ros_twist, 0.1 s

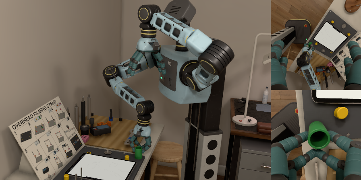R 243 19 56, 7 -1 -100, 84 -55 6, 27, tips 18 -17 128, 19 26 130, -19 5 125, -19 -4 125. L 310 236 512, 0 0 -100, 100 0 0, 112, tips 19 66 131, 19 -66 131, -19 -66 131, -19 66 131. Base. Camera 753 1418 820, -31 -91 -29, -95 31 4

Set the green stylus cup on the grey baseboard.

right_twist: {linear: {x: 0.004, y: 0.001, z: 0.042}, angular: {x: 0.00, y: 0.00, z: 0.00}}
right_gripper: {position: 0.013}
right_thumb: {thumb_x: 0.000, thumb_y: 0.000, thumb_z: 0.000}
right_index: {index_x: 0.000, index_y: 0.000, index_z: 0.000}
right_middle: {middle_x: 0.000, middle_y: 0.000, middle_z: 0.000}
right_ring: {ring_x: 0.000, ring_y: 0.000, ring_z: 0.000}
left_twist: {linear: {x: 0.005, y: 0.003, z: -0.002}, angular: {x: 0.00, y: 0.00, z: 0.00}}
left_gripper: {position: 0.112}
left_thumb: {thumb_x: 0.000, thumb_y: 0.000, thumb_z: 0.000}
left_index: {index_x: 0.000, index_y: 0.000, index_z: 0.000}
left_middle: {middle_x: 0.000, middle_y: 0.000, middle_z: 0.000}
left_ring: {ring_x: 0.000, ring_y: 0.000, ring_z: 0.000}
cmd_vel: {linear: {x: 0.000, y: 0.000}, angular: {z: 0.00}}
